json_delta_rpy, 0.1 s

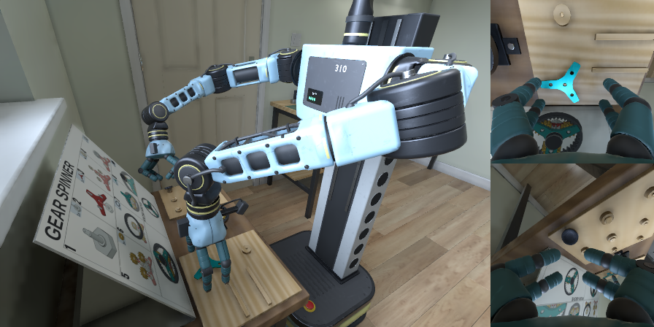R 563 -192 48, 7 49 -87, -85 48 20, 27, tips 19 -21 109, 19 22 109, -19 21 109, -19 -21 109. L 548 149 43, 0 0 -100, 1 100 0, 88, tips 19 52 131, 19 -52 131, -19 -51 131, -19 51 131. Base. Camera 651 480 449, -44 -77 -46, -88 48 3

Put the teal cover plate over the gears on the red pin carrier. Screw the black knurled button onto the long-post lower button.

{"right": {"position": {"x": -0.2, "y": 0.5, "z": -2.9}, "rotation": {"roll": 0.1, "pitch": 0.0, "yaw": 1.3}}}
